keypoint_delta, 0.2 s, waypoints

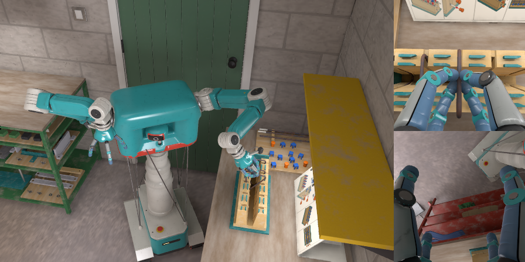R -358 998 1116, 0 100 0, 95 0 33, 126, tips 0 -73 123, 72 0 123, 0 72 123, -72 0 123. L 268 1109 1098, 58 81 -10, 45 -42 -79, 3, tips 0 10 124, 10 0 123, 0 -7 123, -7 0 123. Base. Camera 1287, 1 62 78, 100 -1 0

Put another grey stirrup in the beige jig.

R500500500 L500527500498503504502499497t500496497i493501497m501502499r503502499 B500500500
